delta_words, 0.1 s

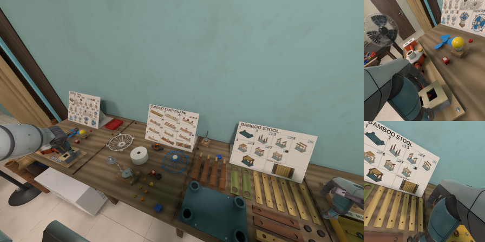R 551 527 186, 1 100 0, 64 -1 77, 50, tips 22 10 153, 22 106 154, 9 54 93. L -794 681 547, 0 100 1, 93 0 -36, 52, tips 21 -19 153, 34 -92 155, 9 -91 154. Base. Camera 1551, 0 60 80, 100 0 0

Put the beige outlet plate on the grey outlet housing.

R right 0 close 1t500500500m500499500 L right 1 down 5 tipaway 0 close 15t501481497i499510498m500509498 B500500500
